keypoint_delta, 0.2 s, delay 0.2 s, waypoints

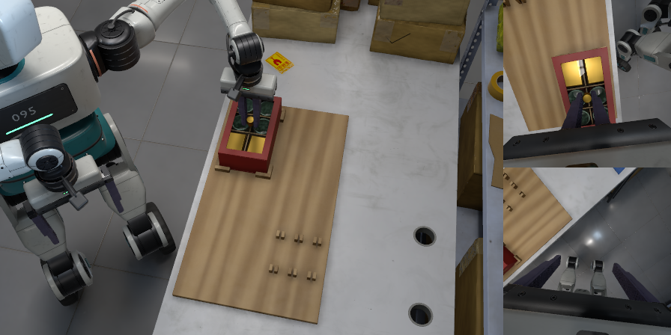R -363 1011 533, 0 100 0, -87 0 -50, 128. L -37 1172 905, 0 100 0, -97 0 23, 20. Base. Camera 1272, -2 84 54, 100 3 0

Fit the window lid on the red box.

R500500501 L500501501481500503518499495 B500500500
